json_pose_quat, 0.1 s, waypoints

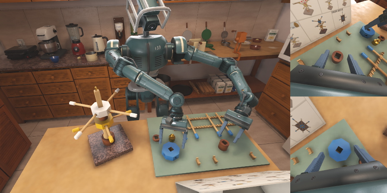R 594 60 75, 40 -15 -91, -35 -94 0, 94. L 590 331 81, 48 -60 -64, -78 -62 0, 58. Base. Camera 1040 -88 655, -82 6 -56, 9 100 -3
{"right": {"position": [0.594, 0.060, 0.075], "rotation": [0.037, 0.961, -0.174, 0.213], "gripper": 0.094}, "left": {"position": [0.590, 0.331, 0.081], "rotation": [0.182, 0.817, -0.393, 0.381], "gripper": 0.058}, "base": [0.000, 0.000, 0.000]}

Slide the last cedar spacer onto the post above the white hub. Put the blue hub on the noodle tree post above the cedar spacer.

{"right": {"position": [0.599, 0.057, 0.039], "rotation": [0.036, 0.961, -0.174, 0.214]}, "left": {"position": [0.599, 0.320, 0.045], "rotation": [0.177, 0.814, -0.399, 0.382]}}
